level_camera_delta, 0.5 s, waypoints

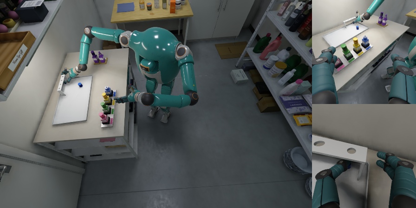R -905 984 910, -91 39 -16, -26 -23 94, 60, tips 0 -39 145, 12 38 146, -12 38 147. L -246 776 563, -71 47 53, 63 8 77, 126, tips 0 75 145, 12 -74 147, -12 -74 147. Base. Camera 1874, -4 85 52, 100 5 0

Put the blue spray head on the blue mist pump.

R509503500500500500501t500500500i500500500m500500500 L500500500
